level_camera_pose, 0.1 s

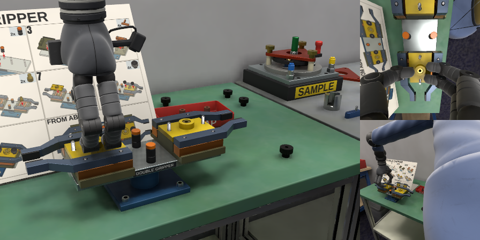R -127 260 558, 0 100 0, 40 0 -92, 22, tips 0 -24 158, 15 22 160, -15 20 159. Camera 362, 0 38 93, 100 0 0
R468565389500600500540500408022t500500500i500500500m500500500

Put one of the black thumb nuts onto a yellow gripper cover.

R468558390500600500540500408023t500501500
